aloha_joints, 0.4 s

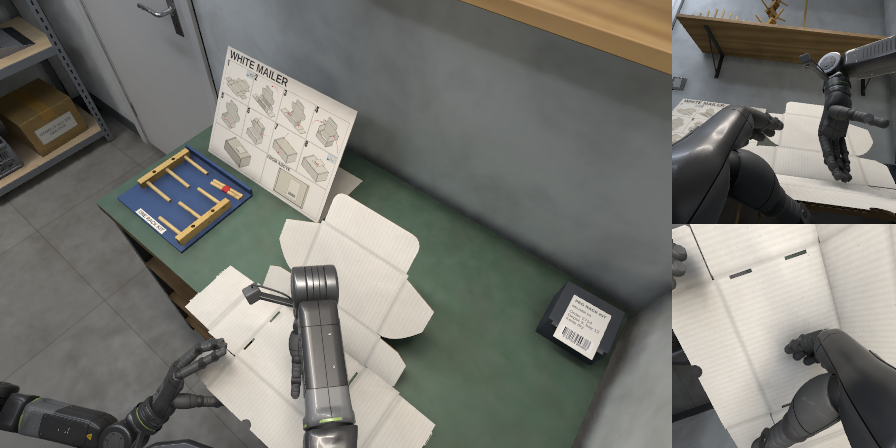R joints 87 26 -83 73 89 -104 13, 469 -167 68, -65 -40 -64, 51 39 -76, 96, tips 15 -12 123, 21 106 124, 4 106 126, -13 107 122, -28 104 102. L joints 5 18 -61 107 -108 -51 145, 382 -44 31, 80 -59 -14, -44 -40 -81, 96, tips 15 13 123, 21 -106 124, 4 -106 126, -12 -107 122, -27 -101 104. Torso joints 267. Base. Camera 332 -366 862, 46 38 -81, 64 -77 0
[0.079, 0.311, -1.062, 1.864, -1.886, -0.885, 2.531, 1.00, 0.015, 0.013, 0.123, 0.021, -0.106, 0.124, 0.004, -0.106, 0.126, -0.012, -0.107, 0.122, -0.027, -0.101, 0.104, 1.526, 0.457, -1.457, 1.282, 1.562, -1.813, 0.234, 1.00, 0.015, -0.012, 0.123, 0.021, 0.106, 0.124, 0.004, 0.106, 0.126, -0.013, 0.107, 0.122, -0.028, 0.104, 0.102, 0.267, 0.000, 0.000, 0.000]

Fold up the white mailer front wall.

[0.092, 0.279, -1.065, 1.841, -1.877, -0.875, 2.517, 1.00, 0.015, 0.012, 0.123, 0.021, -0.105, 0.124, 0.004, -0.106, 0.126, -0.012, -0.107, 0.122, -0.028, -0.104, 0.102, 1.525, 0.459, -1.456, 1.286, 1.559, -1.811, 0.234, 1.00, 0.015, -0.012, 0.123, 0.021, 0.106, 0.124, 0.004, 0.106, 0.125, -0.013, 0.107, 0.122, -0.028, 0.104, 0.102, 0.267, 0.000, 0.000, 0.000]
